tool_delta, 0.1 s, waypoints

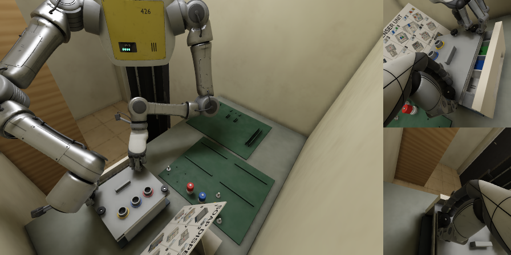R -321 620 299, 0 100 0, -41 0 91, 33, tips 14 26 135, 26 75 136, 6 75 135, -11 43 71. L -187 621 450, 1 100 0, -9 0 100, 33, tips 15 -26 134, 26 -75 135, 7 -75 135, -11 -44 71. Base. Camera 752, 4 67 74, 100 -6 0

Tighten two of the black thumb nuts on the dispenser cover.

R500500500500500500487t501507500i500493500m500494500r500500499 L500499500500500501491t501497500i500506500m500505500r500500500 B500500500
